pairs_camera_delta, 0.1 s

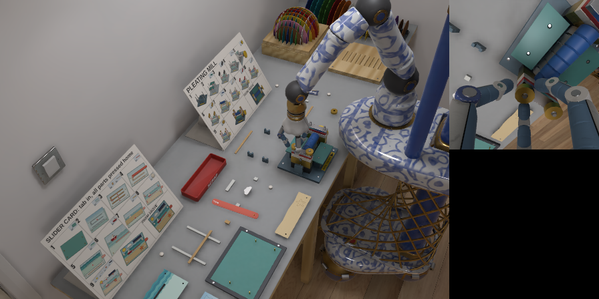R 252 -14 1570, 9 67 74, 91 24 -34, 35, tips 0 -25 147, 22 12 147, -22 13 147. Base. Camera 1290, -9 -67 -73

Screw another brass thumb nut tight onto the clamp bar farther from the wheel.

position x=+0 y=+0 z=+0 rotation rx=-1.9 ry=-13.8 rz=-15.0 grip=-11 thumb thumb_x=+0 thumb_y=+5 thumb_z=+0 index index_x=-5 index_y=-3 index_z=+0 middle middle_x=+5 middle_y=-3 middle_z=+0 | base forward=+0 left=+0 turn_left=+0.0
